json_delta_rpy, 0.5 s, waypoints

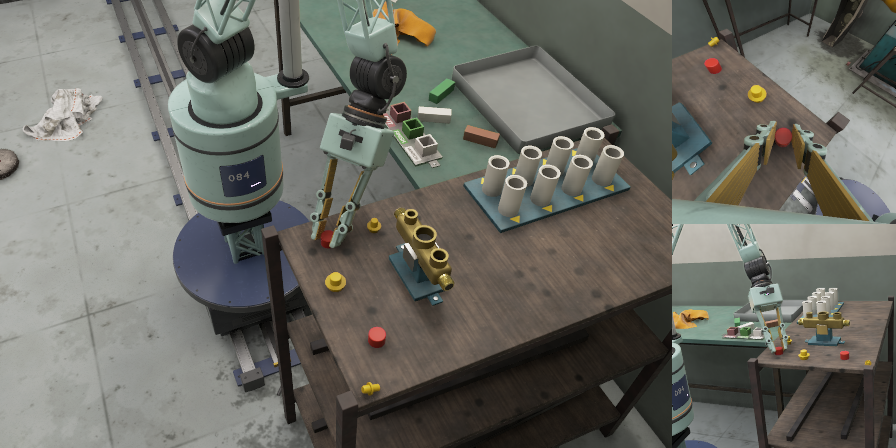R 584 67 35, 36 -47 -81, -80 -60 -1, 31. Base. Camera 1404 -266 1035, -62 26 -74, 39 92 0

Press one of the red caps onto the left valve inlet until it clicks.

{"arm": {"position": {"x": -16.1, "y": 36.1, "z": 39.5}, "rotation": {"roll": 10.6, "pitch": -23.9, "yaw": -23.3}, "grip": 0.00}, "base": {"forward": 0.1, "left": 0.0, "turn_left": 0.0}}
